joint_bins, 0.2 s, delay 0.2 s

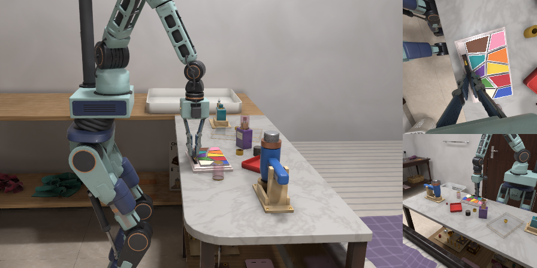R joints 59 35 22 124 -29 26 -108, 332 -250 49, -1 0 -100, 100 8 -1, 9. Torso joints 378. Base. Camera 229 -1731 537, 8 96 -28, 100 -8 2

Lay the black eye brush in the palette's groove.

128 128 128 128 128 128 128 45 128 128 128 128
